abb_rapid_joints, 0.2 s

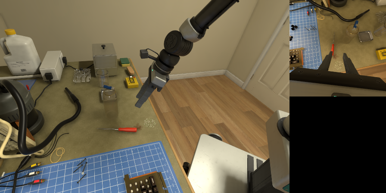R joints 3 31 5 114 32 15 125, 568 65 166, 37 19 -91, 45 -89 0, 45. Torso joints 260. Camera 338 492 582, 34 -70 -63, -87 -48 7
MoveAbsJ [2.9,31.2,5.5,114.0,32.4,14.5,124.6], vmax, fine, tool0;
g_MoveTo 44.8;
Set_torso [259.8];

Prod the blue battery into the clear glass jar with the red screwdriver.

MoveAbsJ [8.1,39.2,14.2,113.7,35.1,4.8,118.9], vmax, fine, tool0;
g_MoveTo 55.6;
